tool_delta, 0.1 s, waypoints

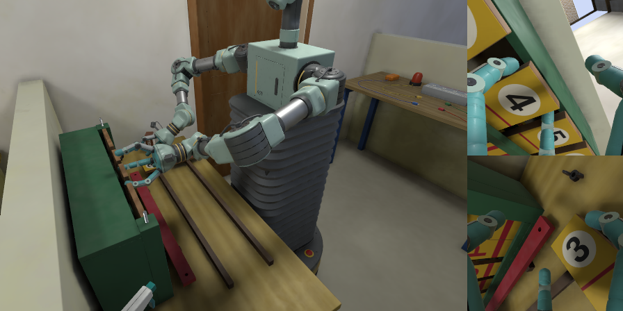R -386 672 1030, -70 57 -43, 49 82 30, 102, tips 0 -59 147, 51 30 147, -52 29 147. L -316 475 651, -86 3 -51, -2 -100 -3, 85, tips 0 59 147, 41 -19 148, -43 -20 148. Base. Camera 764, 0 55 84, 100 0 0

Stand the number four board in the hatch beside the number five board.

R501508512501500500500t500500500i500500500m499500500 L500500499500500500485t500500500i500499500m500499500 B500500500
